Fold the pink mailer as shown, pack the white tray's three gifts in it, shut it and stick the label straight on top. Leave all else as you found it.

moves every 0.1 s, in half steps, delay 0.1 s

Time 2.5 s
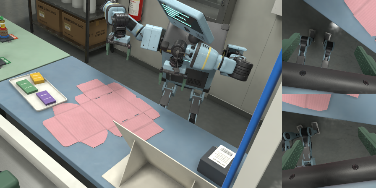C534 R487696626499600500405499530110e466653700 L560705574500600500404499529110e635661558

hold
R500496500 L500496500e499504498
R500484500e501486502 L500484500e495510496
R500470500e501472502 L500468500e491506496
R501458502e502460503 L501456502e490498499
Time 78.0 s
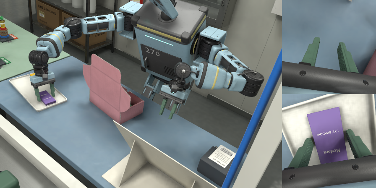C534 R401734562516597482424500435060e421668642 L547703509478590463415500552036e637660527

hold
R500496500
R500476500
R497456499e497474502
R498450501
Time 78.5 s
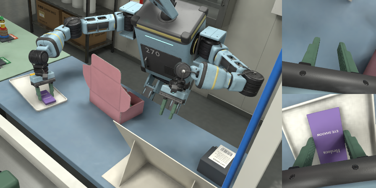C534 R401730562516597482424500435056e421665642 L547703508478590463415500552036e637660527

R500452500
R500462500
R500472500
hold
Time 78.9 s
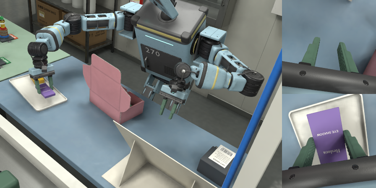C534 R401721562516597482424500435056e420662643 L547703509478590463415500552036e637660527

hold
R502500499
hold
hold
hold
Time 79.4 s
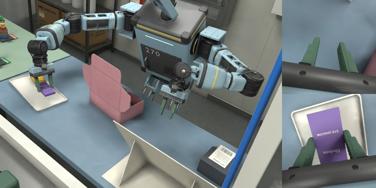C534 R401720562516597482424500435056e420661643 L547703509478590463415500552036e637660527

R512476521501508497500
R526452542504518495500
R535436558505524493500
R542432566507528492500e486468577
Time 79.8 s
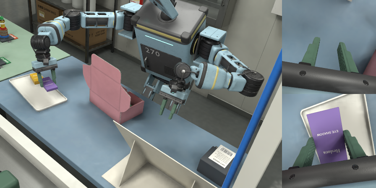C534 R406711569517597482417504444056e417658653 L547703509478590463415500552036e637660527

R545436571507532492500e489470578
R546444573508534491500e494476579
R543460572511536491500
R538472566509536492500
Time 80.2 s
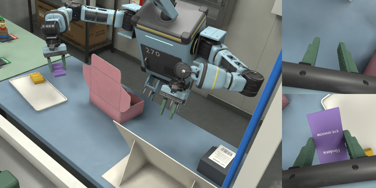C534 R415699585517597483406511467056e416653670 L547703509478590463415500552036e637659527

R533494562510534494500
R531508558509534495500
R530526552510536497500
R528538546510536497500
